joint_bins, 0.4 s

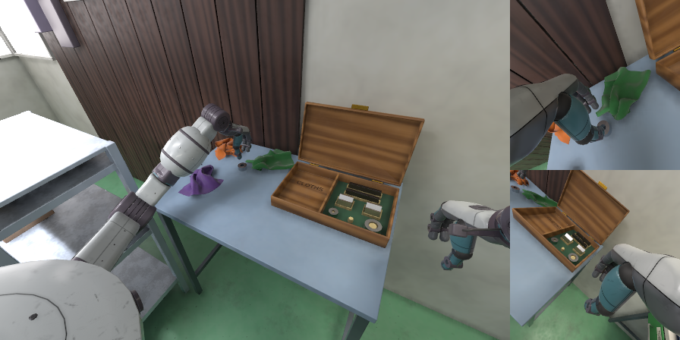R joints 125 73 -68 112 -96 76 -156, 711 -371 1055, 0 1 -100, 97 26 0, 55, tips 21 20 153, 30 95 154, 5 96 154. L joints 101 36 -35 76 43 -86 21, 965 356 956, 1 -1 -100, -100 -7 -1, 43, tips 22 -26 153, 30 -90 155, 6 -90 154. Torso joints 297. Base. Camera 239 -205 1554, 65 45 -61, 52 -85 -8

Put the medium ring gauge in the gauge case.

128 128 128 128 128 128 128 117 128 128 128 128 128 128 128 128 128 122 130 129 127 128 134 126 92 128 128 128 128 128 128 128 128 128 128 128 128 128
